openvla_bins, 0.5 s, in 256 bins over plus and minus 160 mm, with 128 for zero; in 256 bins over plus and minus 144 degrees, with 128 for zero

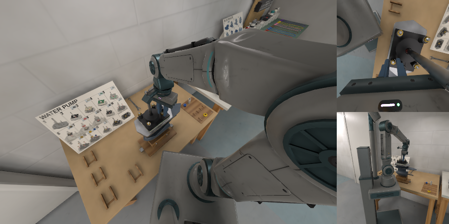R -27 0 520, -5 65 76, -87 -40 29, 19. Base. Head 9 55. Camera 739, 0 -58 -82

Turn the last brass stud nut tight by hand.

128 128 128 128 155 167 22 128 128 128 128 128
